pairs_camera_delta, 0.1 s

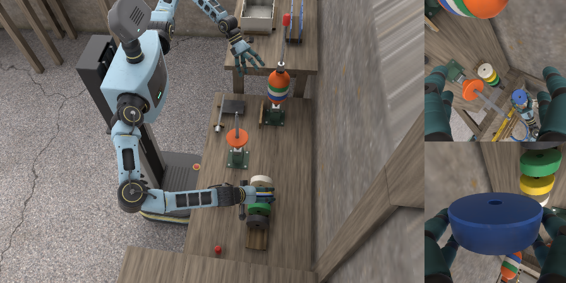R 182 201 1316, 63 7 77, -77 3 63, 100, tips 19 -58 131, 19 59 131, -19 53 132, -19 -53 132. L 176 -329 1541, 48 85 20, 46 -6 -89, 112, tips 19 66 131, 19 -66 131, -19 -66 131, -19 66 131. Base. Camera 2125, -8 -55 -83

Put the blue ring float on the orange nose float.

R: position x=-7 y=-70 z=-12 rotation rx=+11.7 ry=-2.7 rz=-3.6 grip=-17 thumb thumb_x=+0 thumb_y=+10 thumb_z=+1 index index_x=+0 index_y=-15 index_z=+2 middle middle_x=+0 middle_y=-10 middle_z=+1 ring ring_x=+0 ring_y=+10 ring_z=+1 | L: position x=+0 y=+0 z=+0 grip=-1 index index_x=+0 index_y=+0 index_z=+0 middle middle_x=+0 middle_y=+0 middle_z=+0 ring ring_x=+0 ring_y=+0 ring_z=+0
